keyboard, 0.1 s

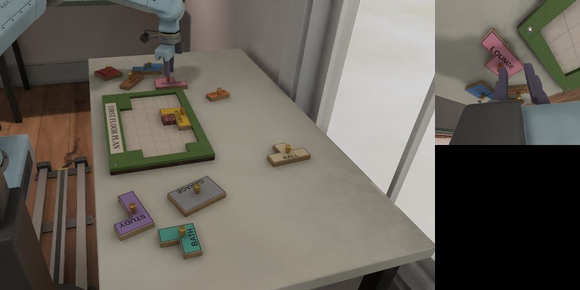R -131 469 1106, 0 100 -1, -23 -1 -97, 26. Base. Camera 537, 2 57 82, 100 -4 0

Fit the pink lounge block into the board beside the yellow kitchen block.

> a2 f2 w7
